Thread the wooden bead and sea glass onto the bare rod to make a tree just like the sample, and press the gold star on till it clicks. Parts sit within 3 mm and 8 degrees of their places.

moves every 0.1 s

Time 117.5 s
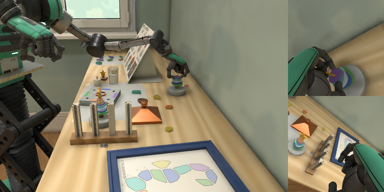C524 R424553423500600500600500499030t516516607i516578608m506544574r490540566l478539559e339528367 L539602528501600500403501476016t518475607i518433607m506455565r490458558l478459552e441569562

hold
hold
hold
Lt499498499
Lt499499500i500503499
Lt500499500i500501500
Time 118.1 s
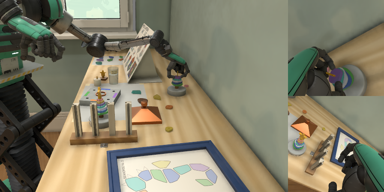C524 R424553423500600500600500499030t516516607i516578608m506544574r490540566l478539559e339528367 L539602528501600500403501476017t518475607i517433607m506455565r490458558l478459552e441569562

Lt500501500i500499500
L500500500t500502500i500498500
Lt500503500i500498500
Lt500503500i500497500
Lt497507501i499494500m500501503r500500502l500500502
Lt496507500m500502505r500501504
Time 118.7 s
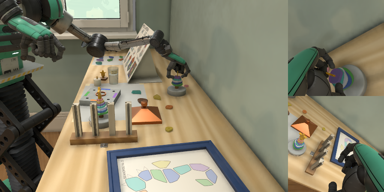C524 R424553423500600500600500499030t516516607i516578608m506544574r490540566l478539559e339528367 L539602528501600500403501476023t517480607i517428607m506455565r490458558l478459553e441569562

Lm500501505l501502505
Lt501501499m500500505r500500504
Lt502499499i500499500m500500506l500500503
Lm500500504r500500502l500500502
Lr500500502l500500502
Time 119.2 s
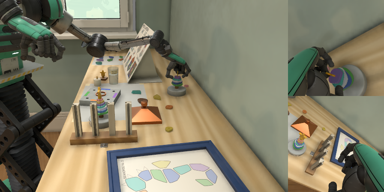C524 R424553423500600500600500499030t516516607i516578608m506544574r490540566l478539559e339528367 L539602528501600500403501476027t516483606i516424607m506457575r490459564l479461559e441569562

hold
Lr500501501
L500494500r500501501
L500482500
L500469499t500495500i500504500
L499458496500501500500t500498500i500502500m500500499
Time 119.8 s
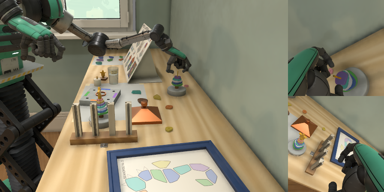C524 R424553423500600500600500499030t516516607i516578608m506544574r490540566l478539559e339528367 L539594527501600500403501476024t516481606i516426607m506457575r490460566l479461559e442568562

L497459486500505501500t500499500
L494472469500510501500i500501500
L490487454500515500500t500498499i500503499m500500499r500500499l500500499
L489495448500517500500t500497500i500502500m500500501r499500500l500501500
L489498448500517500500t500498500i500502500m500499500
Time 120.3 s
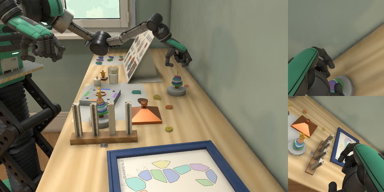C524 R424553423500600500600500499030t516516607i516578608m506544574r490540566l478539559e339528367 L535583508500600500400500498021t516478606i517428607m506457574r490460566l478461559e446566556

L489500448500517500500t500501501i500500501m500500501r500500501
L488500448500517500500t501500500
L488501448500517501500l501500500
L489502448499517501500
L489504448499517500500
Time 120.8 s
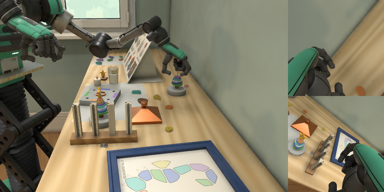C524 R424553423500600500600500499030t516516607i516578608m506544574r490540566l478539559e339528367 L529584480500600501404499529021t517478606i517428608m506457574r490460566l479461559e448565544

L489509450499518500500
L489514452499518500500
L490519454500518500500
L490524456500518500500
L491529460499518500500
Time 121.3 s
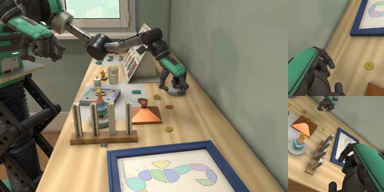C524 R424553423500600500600500499030t516516607i516578608m506544574r490540566l478539559e339528367 L523594456499600501419499559021t517478606i517428608m506457574r490460566l479461559e448564531

L492532466499517500500
L494529473499514499500
L495524481499510499500
L497516488499506500500
L499508495
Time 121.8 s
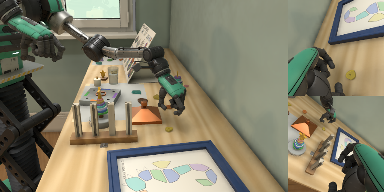C524 R424553423500600500600500499030t516516607i516578608m506544574r490540566l478539559e339528367 L520606444499600500432499574021t517478606i517428608m506457574r490460566l479461559e446564523

hold
L500500501
hold
hold
L499508497
L499517493
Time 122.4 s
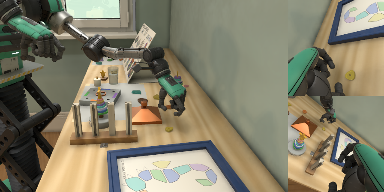C524 R424553423500600500600500499030t516516607i516578608m506544574r490540566l478539559e339528367 L520607444500600500432500573021t517478606i517428608m506457574r490460566l479461559e446564522

L498524491500501499500
L498526492500501499500
L498523495
L499516498
L500509500
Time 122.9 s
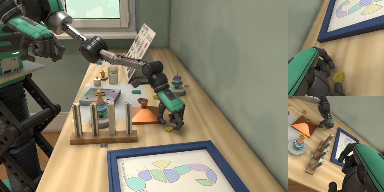C524 R424553423500600500600500499030t516516607i516578608m506544574r490540566l478539559e339528367 L520619440500600500433500574021t517478606i517428608m506457574r490460566l479461559e444565518

L500503500
hold
hold
hold
L500500500
L500502500
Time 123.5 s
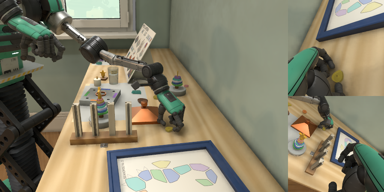C524 R424553423500600500600500499030t516516607i516578608m506544574r490540566l478539559e339528367 L520620440500600500433500574021t517478606i517428608m506457574r490460566l479461559e444565517

L500504501
L500505501500499500500
L500505500
L499504500
L499505500
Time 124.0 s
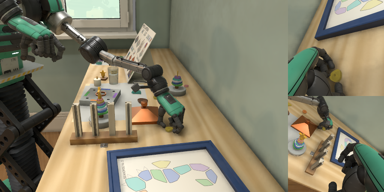C524 R424553423500600500600500499030t516516607i516578608m506544574r490540566l478539559e339528367 L520622440501600500432500573021t517478606i517429607m506457574r490460566l479461559e443565517

L500500500
hold
hold
Li500499500
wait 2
Lt500499500i500500501
L499500501t500495500i500504500
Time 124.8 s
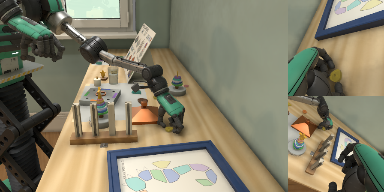C524 R424553423500600500600500499030t516516607i516578608m506544574r490540566l478539559e339528367 L520622440500600500432500573020t517478606i517429608m506457574r490460566l479461559e444565517

L499500502500501501500i500505500
L499500502i500505500
Lt500498500i500505500
Li500505500
Lt500498500i500505500
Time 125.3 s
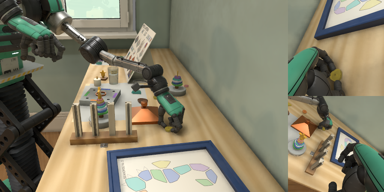C524 R424553423500600500600500499030t516516607i516578608m506544574r490540566l478539559e339528367 L519622441499600500433500574012t517473606i518436608m506457574r490460566l479461559e444565517

Lt500501499i500501499r500500499
Lt500498498i500502498m500500497r500500497l500499498
Lt500498499l500500497
L500496500t501496499i501503499m500500497r500500497l501500497
L500491500i501504499m500500497r500500497l501500498
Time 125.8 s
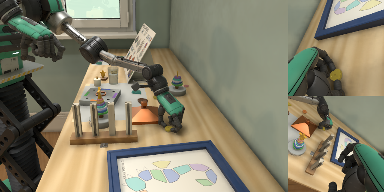C524 R424553423500600500600500499030t516516607i516578608m506544574r490540566l478539559e339528367 L519621441499600500433499574011t518472606i518436607m506457571r490460563l479461556e444565517

L500483500m500500497r500500497l501499498
L500474501m500500497r500500497l500500498
L502469512500496500500m500500497r500500497l500500498
L505469528500491500500
L507475543500486500500m500499497r500499498l500499499
